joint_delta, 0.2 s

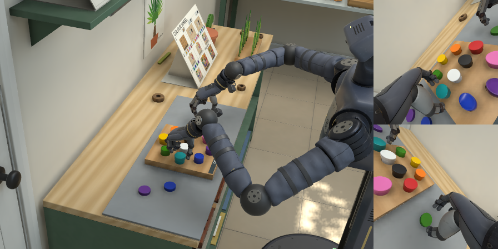R joints 75 47 -81 101 56 -60 40, 597 -169 69, 0 0 -100, 94 33 0, 49, tips 15 15 124, 23 79 125, 6 79 125, -10 41 66, -21 39 59. L joints 52 33 -45 99 44 -79 24, 606 143 82, 0 0 -100, -93 36 0, 52, tips 14 -13 124, 25 -80 126, 6 -81 125, -10 -41 61, -22 -40 55. Torso joints 630. Base. Camera 277 1460 1111, 19 -81 -55, -96 -27 7

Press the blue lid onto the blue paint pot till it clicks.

R500499500500499500501499t500499500m500500500r500500500l500500499 L491549529504542511461498t501499500i500501500m500501500r500500502l500500503 B500500500
